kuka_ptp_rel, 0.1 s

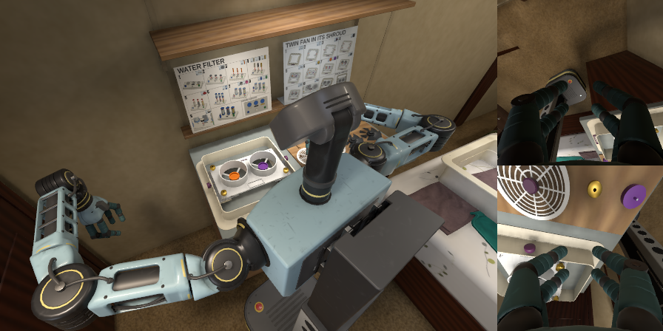R joints 91 106 -90 129 -71 82 21, 312 -337 132, 0 36 -93, -100 -2 -1, 33, tips 19 -25 131, 19 24 131, -19 24 131, -19 -24 131. L joints 120 73 -118 83 -72 96 -22, 452 444 178, -9 -15 -98, 86 -50 0, 33, tips 18 25 131, 19 -25 131, -19 -25 131, -19 25 131. Torso joints 649. Base. Camera -133 283 828, 59 -37 -72, -58 -81 -6

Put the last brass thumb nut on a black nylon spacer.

R: PTP_REL {A1 -0.96, A2 1.28, A3 -1.17, A4 -1.00, A5 -0.65, A6 -1.24, A7 -2.43}
L: GRIP(32.6)
